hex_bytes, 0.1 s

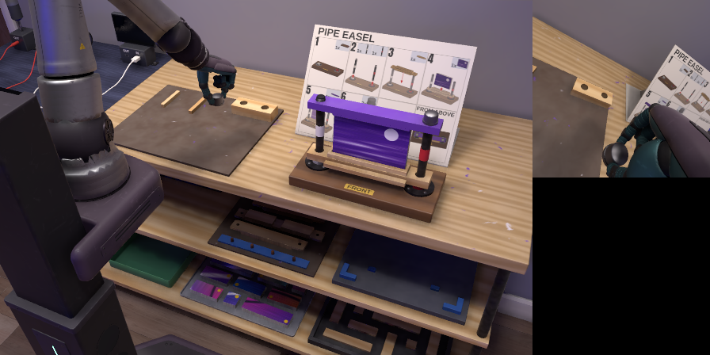R -152 663 1146, -1 100 0, 70 1 72, 13, tips 15 28 124, 15 67 125, 7 45 63, -10 43 56, -22 42 51. Base. Camera 847, -3 63 78, 100 4 0

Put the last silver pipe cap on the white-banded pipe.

77583E7C87F87F97F4FFF800800800800800800800800800800800800800800800800800800
